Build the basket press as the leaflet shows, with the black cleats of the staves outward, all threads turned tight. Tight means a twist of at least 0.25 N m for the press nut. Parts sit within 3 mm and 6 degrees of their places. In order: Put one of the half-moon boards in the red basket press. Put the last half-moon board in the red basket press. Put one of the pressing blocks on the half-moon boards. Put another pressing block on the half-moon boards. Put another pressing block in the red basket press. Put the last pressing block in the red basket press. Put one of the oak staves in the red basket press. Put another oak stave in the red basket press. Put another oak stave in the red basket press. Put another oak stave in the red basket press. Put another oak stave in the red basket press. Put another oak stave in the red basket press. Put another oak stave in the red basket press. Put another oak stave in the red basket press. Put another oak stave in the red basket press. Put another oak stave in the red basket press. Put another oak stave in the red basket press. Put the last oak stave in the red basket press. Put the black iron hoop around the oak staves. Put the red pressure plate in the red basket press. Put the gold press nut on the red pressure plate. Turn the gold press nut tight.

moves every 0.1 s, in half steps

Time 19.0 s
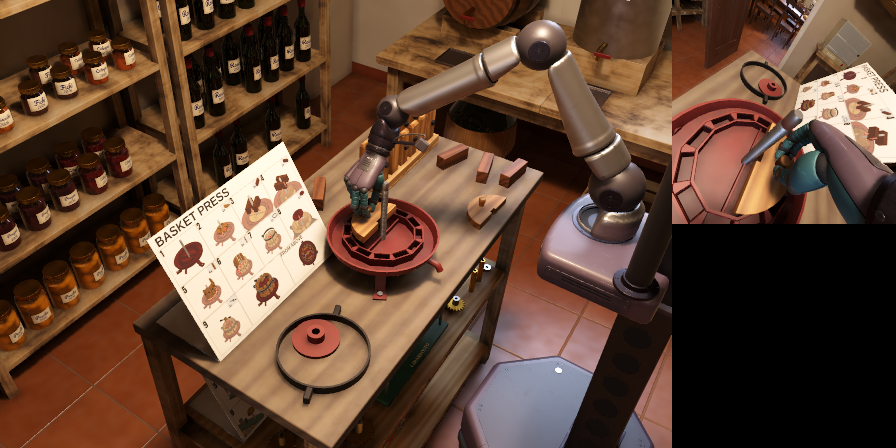C540 R522746558504600497435500424007t516537624i523559625m506559625r490542556l478542551e607646567

R510516496
R506522498t499512495i499493498r500501500
R503526501
R503526501
R503526501
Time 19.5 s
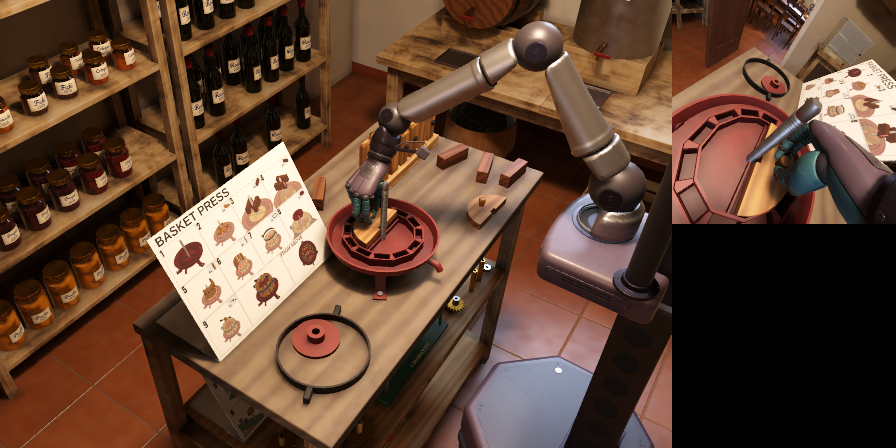C540 R522751557504600497435500424007t515536623i524558625m506559625r490543556l478542551e606647568

R504522500
R503516501
R503508501
hold
hold
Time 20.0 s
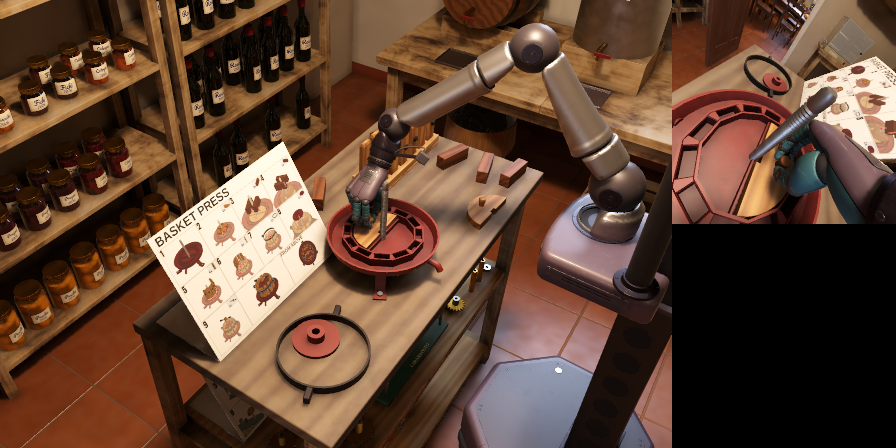C540 R523754557504600497435500424007t515536623i524558625m506559624r490543556l478542551e604649569

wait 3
R503500501
hold
hold
Rt500507498i500498499m500497498
Rt500501500i500501500m500500501
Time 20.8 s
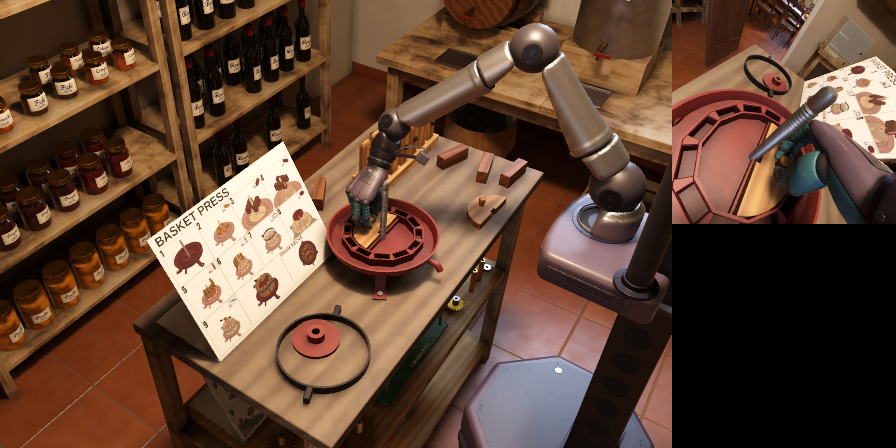C540 R523754557504600497435500424007t515536623i524558625m506559624r490543556l478542551e604649569

Rt500498500i500502500m500502500
Rt500495500i500504500m500504500
Rm500504500
hold
Ri500502500m500503500
Rt500498500i500501500
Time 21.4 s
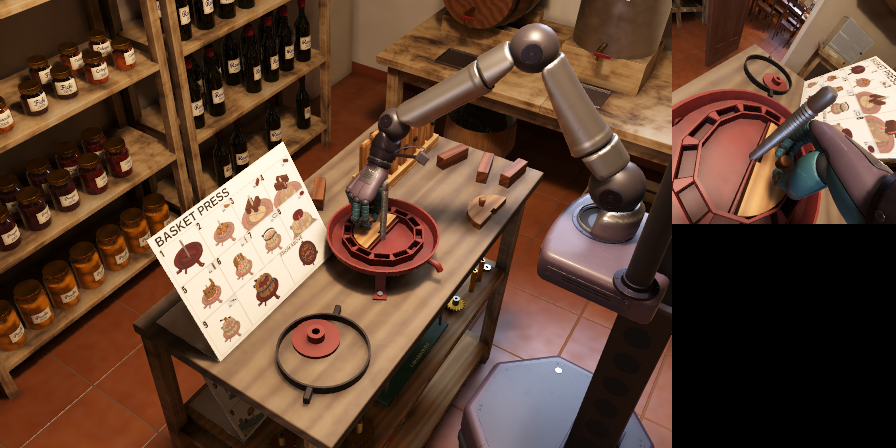C540 R523754557504600497435500424016t515532623i524562625m506563624r490543556l478542551e604649569

R504486500m500502501
R504464500
R504428502t500494501i500505501m500504501r500498504l501498503
R505392504501498502500i500506501m500504500r500499503l500499503
R512366511t500495501m500504500r500498507l500499504e548456467
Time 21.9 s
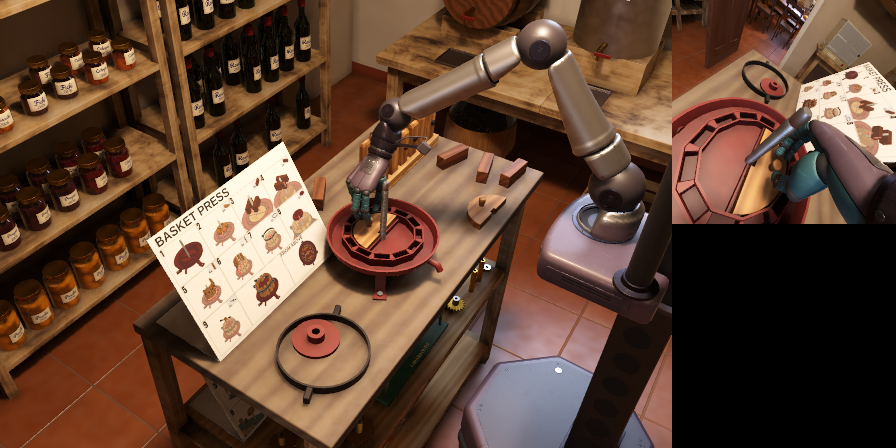C540 R523745558503600497435500424025t515527624i524567625m506567625r490541559l478541553e608645567

R520352520500496500500i500503500l500499502e555454467
R538360540r500500504l501498504e558460475
R558380565499496498500t500499500r500500502
R582416588r500500502l501499504
R599452603499496498500r500500502l500500502
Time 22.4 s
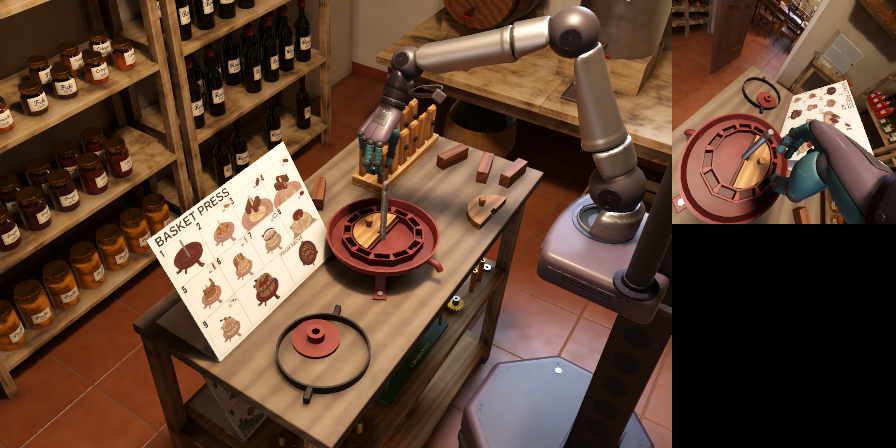C540 R529720565503600497437500422030t515525624i524569625m506569625r490541564l479539558e621637562

R612482604499496498500r500500502
R621496600498494497500
R631500590
R641500576499496498500
R648500560499496498500
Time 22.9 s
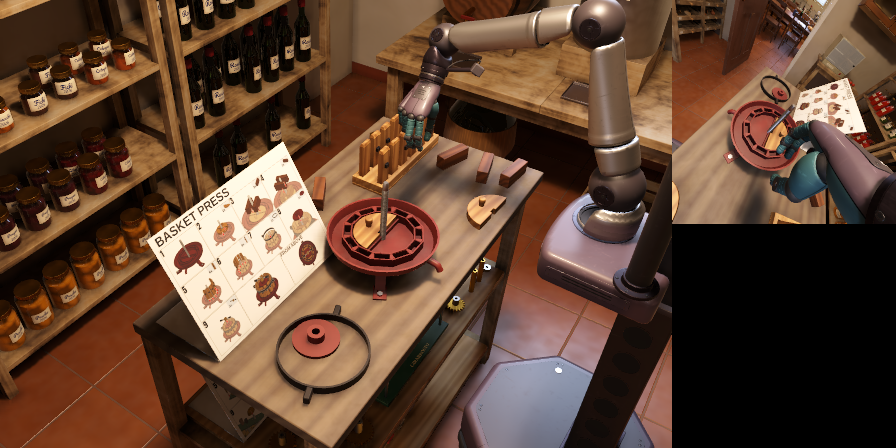C540 R557716587505600496440500420030t515524624i524569625m506569625r490541566l478539559e633633564

R654500544499496498500
R651510529499494498500
R647532518
R628566511499496498500
R601602506498496497500
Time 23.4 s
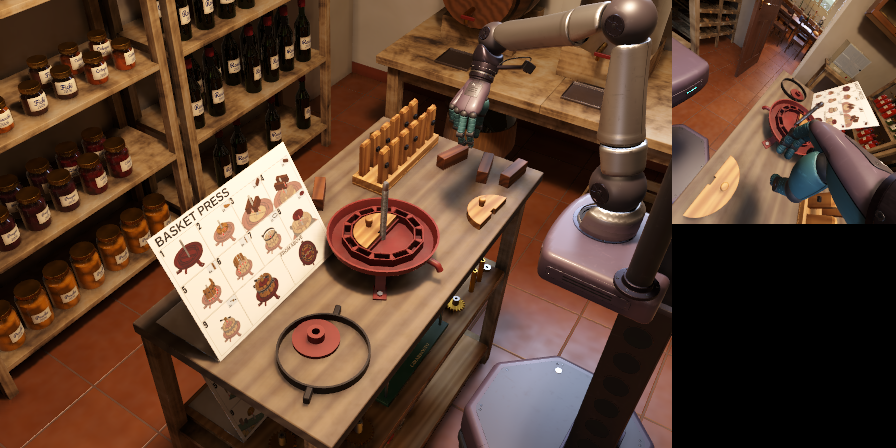C540 R585719594505600496442499419030t515524624i524569625m506569625r490541566l478539559e644629558

R571630504
R547644503501496497500
R530642502501496497500e460532575
R519628500
R511606498
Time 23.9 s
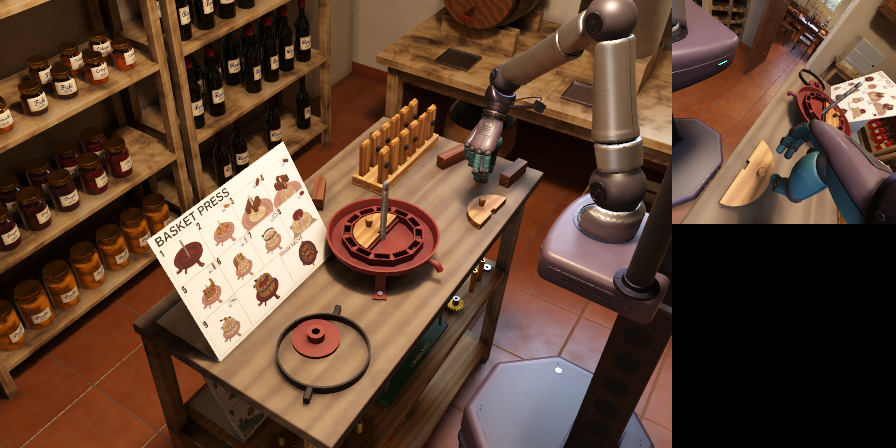C540 R598749595507600495444499417030t515524624i524569625m506569625r490541566l478539559e638634571

R505578497
R502550499
R502524499
hold
hold
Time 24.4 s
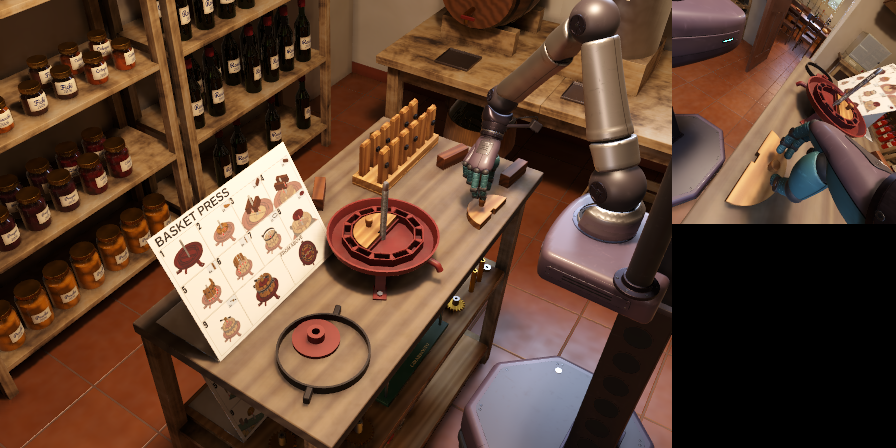C540 R599760595507600495444500417030t515524624i524569625m506569625r490541566l478539559e635638579

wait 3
R499498498
hold
R499498498500498500500
hold
hold
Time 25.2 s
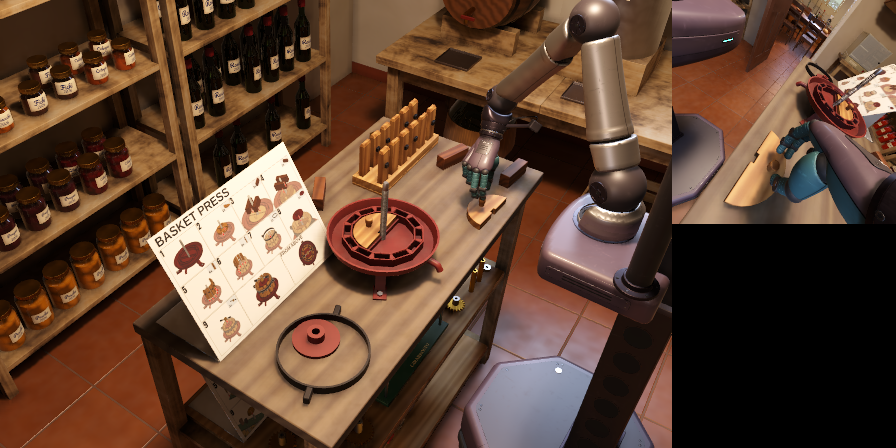C540 R598760595507600495445500417030t515524624i524569625m506569625r490541566l478539559e635638579

hold
R503516498t500502500i500499500m500499500
R503532498t501507498i499496499m500497499r500500498l501501499
R505544497500502500500t500502500i500499500m500499500r500499500l501500500
R503540498t500507498i499496499m500497499r500500499l501500499
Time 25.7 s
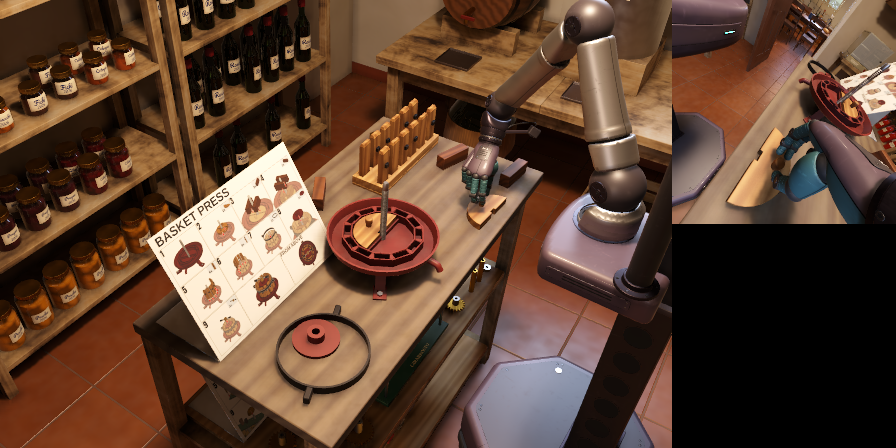C540 R598764594507600495445500417023t516529623i523567625m506567624r490540565l479539559e634640581

R503526498t500498501i500501501m500501501r500500501l500500501
Rt500505499i500497499m500497499r500500499l500500499
Rt500498501i500501500m500500501r500500501l500500501
Rt500505499i500497499m500497499r500500498l500500499
Rt500501501i500498501m500497501r500500501l500500501
Rm500496501
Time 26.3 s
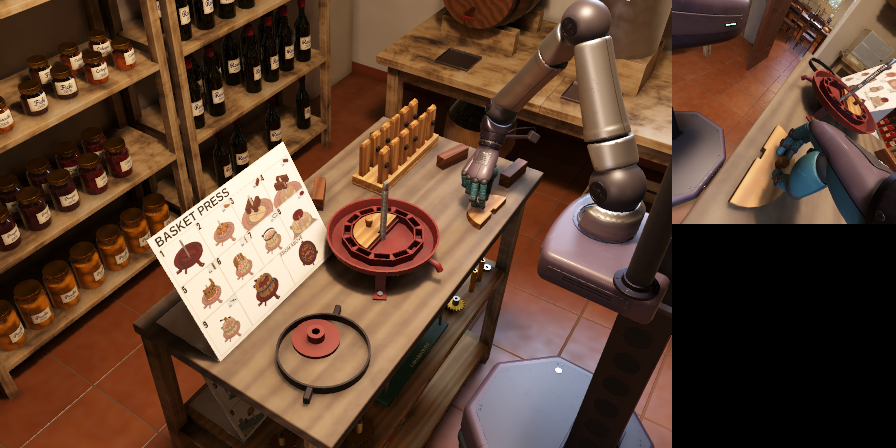C540 R599768594507600495444500417017t515532623i523565625m506564624r490540565l479539559e633642584

Rt500500501i500498501m500497501
Rt500502501i500495500m500495500
Rt500503501i500495500m500494500
Rt500504500i500494500
Rt500501500i500494500m500500499
